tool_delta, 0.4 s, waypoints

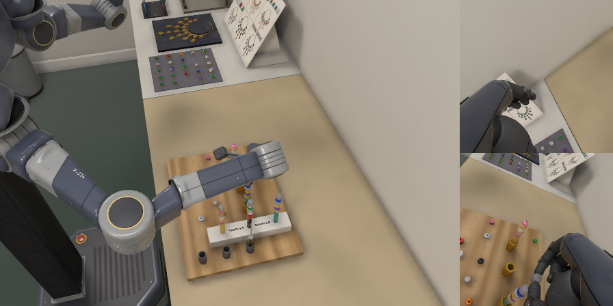R 39 793 636, -15 99 4, 10 -2 99, 3, tips 18 33 106, 18 58 108, 7 44 68, -10 42 61, -22 40 55. L -156 557 1147, 0 100 0, -97 0 -23, 96, tips 15 12 123, 21 -106 124, 4 -106 125, -13 -107 122, -28 -104 102. Base. Camera 974, -1 74 67, 100 1 0

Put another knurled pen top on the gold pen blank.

R538604515510502435498t500502499i501497498m500500499r500500500l500500500 L499500500500500500500 B500500500
